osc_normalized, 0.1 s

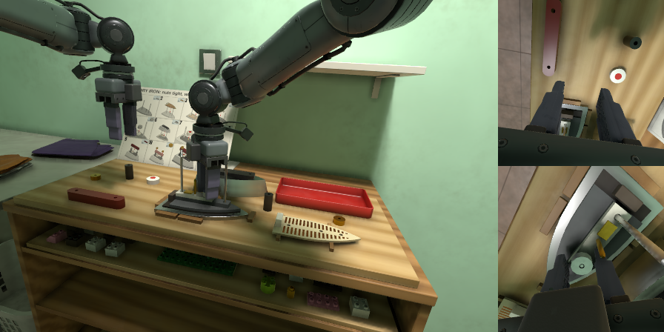R 315 -3 72, 0 0 -100, 68 73 0, 35. L 323 221 179, 0 0 -100, 100 2 0, 42. Base. Camera -204 -221 321, 92 22 -31, 25 -97 7

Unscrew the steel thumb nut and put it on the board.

[0.003, 0.000, 0.000, 0.000, 0.000, -0.097, 0.26, 0.000, 0.000, 0.000, 0.000, 0.000, 0.000, 0.11, 0.000, 0.000, 0.000]
